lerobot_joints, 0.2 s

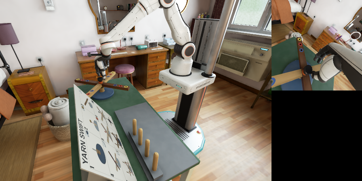R joints 18 26 103 -65 59 91, 591 -297 141, 1 -1 -100, -3 -100 0, 45, tips 18 33 177, 33 99 178, 8 99 178, -14 57 94, -30 55 85. Torso joints 539. Base. Camera 882 619 577, -47 -71 -53, -84 55 0
{"j1.pos": 17.5, "j2.pos": 26.2, "j3.pos": 102.7, "j4.pos": -64.5, "j5.pos": 59.1, "j6.pos": 90.6, "grip.pos": 33, "thumb_x.pos": 18.0, "thumb_y.pos": 32.5, "thumb_z.pos": 176.7, "index_x.pos": 33.4, "index_y.pos": 99.0, "index_z.pos": 178.3, "middle_x.pos": 8.4, "middle_y.pos": 98.9, "middle_z.pos": 177.9, "ring_x.pos": -13.7, "ring_y.pos": 56.7, "ring_z.pos": 93.8, "little_x.pos": -30.4, "little_y.pos": 55.4, "little_z.pos": 84.7, "t1.pos": 538.9, "forward.pos": 0.0, "left.pos": 0.0, "turn_left.pos": 0.0}

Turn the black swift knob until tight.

{"j1.pos": 16.3, "j2.pos": 26.1, "j3.pos": 102.9, "j4.pos": -64.5, "j5.pos": 58.2, "j6.pos": 90.0, "grip.pos": 35, "thumb_x.pos": 21.4, "thumb_y.pos": 29.1, "thumb_z.pos": 176.6, "index_x.pos": 33.4, "index_y.pos": 99.0, "index_z.pos": 178.3, "middle_x.pos": 8.4, "middle_y.pos": 98.8, "middle_z.pos": 177.9, "ring_x.pos": -13.7, "ring_y.pos": 56.7, "ring_z.pos": 93.9, "little_x.pos": -30.2, "little_y.pos": 55.4, "little_z.pos": 84.8, "t1.pos": 538.9, "forward.pos": 0.1, "left.pos": 0.2, "turn_left.pos": 0.0}
